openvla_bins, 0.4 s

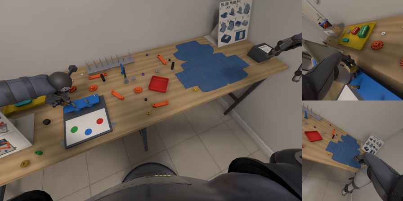R 429 -115 401, 0 56 83, -14 -82 56, 96, tips 15 -12 123, 21 106 124, 4 106 125, -13 107 122, -28 104 102. L -439 14 636, 0 56 83, 99 12 -8, 18, tips 15 -36 124, 25 -68 125, 5 -68 125, -10 -42 56, -22 -41 51. Base. Camera 1395, 0 -56 -83

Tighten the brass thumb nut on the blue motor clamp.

128 128 128 128 128 128 255 128 128 128 128 128 128 128 128 128 128 128 128 128 128 128 128 128 128 127 131 133 8 128 128 128 128 128 128 128 128 128 128 127 127 128 128 128 128 128 128
